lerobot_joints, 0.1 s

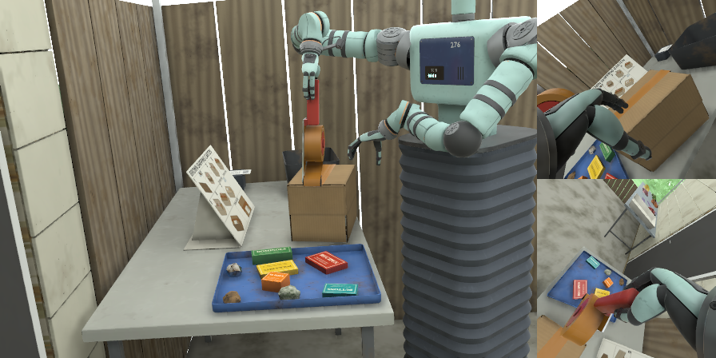R joints 68 80 -49 127 114 -89 53, 387 -213 484, -9 -15 -98, 79 59 -16, 17, tips 10 24 104, 17 53 106, 3 55 105. L joints 47 0 -87 108 27 -79 88, 186 -220 253, 2 -28 -96, -56 79 -25, 73, tips 13 4 105, 18 -82 106, 3 -82 106. Torso joints 435. Base. Camera 1376 1054 660, -52 -81 -25, -83 56 -8
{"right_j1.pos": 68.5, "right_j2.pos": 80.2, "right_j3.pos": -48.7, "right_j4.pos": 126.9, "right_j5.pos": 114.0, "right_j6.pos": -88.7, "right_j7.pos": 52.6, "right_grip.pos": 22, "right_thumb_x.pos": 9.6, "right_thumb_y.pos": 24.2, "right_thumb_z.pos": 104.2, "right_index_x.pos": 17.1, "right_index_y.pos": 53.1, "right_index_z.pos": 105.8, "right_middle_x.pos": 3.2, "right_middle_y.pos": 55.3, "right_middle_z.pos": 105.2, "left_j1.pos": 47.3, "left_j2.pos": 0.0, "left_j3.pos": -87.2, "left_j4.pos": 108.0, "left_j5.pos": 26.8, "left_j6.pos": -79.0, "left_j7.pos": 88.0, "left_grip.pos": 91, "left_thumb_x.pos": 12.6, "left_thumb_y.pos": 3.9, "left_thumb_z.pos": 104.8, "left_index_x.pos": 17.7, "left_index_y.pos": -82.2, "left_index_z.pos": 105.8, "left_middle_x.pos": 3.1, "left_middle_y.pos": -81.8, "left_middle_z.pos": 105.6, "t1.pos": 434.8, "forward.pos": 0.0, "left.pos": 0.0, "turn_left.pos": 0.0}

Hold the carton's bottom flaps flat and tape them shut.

{"right_j1.pos": 64.5, "right_j2.pos": 89.8, "right_j3.pos": -41.7, "right_j4.pos": 131.4, "right_j5.pos": 116.0, "right_j6.pos": -80.3, "right_j7.pos": 47.3, "right_grip.pos": 3, "right_thumb_x.pos": 12.9, "right_thumb_y.pos": 48.2, "right_thumb_z.pos": 95.3, "right_index_x.pos": 16.7, "right_index_y.pos": 34.7, "right_index_z.pos": 98.8, "right_middle_x.pos": 3.5, "right_middle_y.pos": 46.9, "right_middle_z.pos": 102.1, "left_j1.pos": 47.2, "left_j2.pos": 0.1, "left_j3.pos": -87.0, "left_j4.pos": 108.6, "left_j5.pos": 27.3, "left_j6.pos": -79.7, "left_j7.pos": 88.0, "left_grip.pos": 90, "left_thumb_x.pos": 12.6, "left_thumb_y.pos": 3.4, "left_thumb_z.pos": 104.4, "left_index_x.pos": 17.6, "left_index_y.pos": -82.1, "left_index_z.pos": 105.4, "left_middle_x.pos": 3.2, "left_middle_y.pos": -82.0, "left_middle_z.pos": 105.6, "t1.pos": 434.7, "forward.pos": 0.0, "left.pos": 0.0, "turn_left.pos": 0.0}
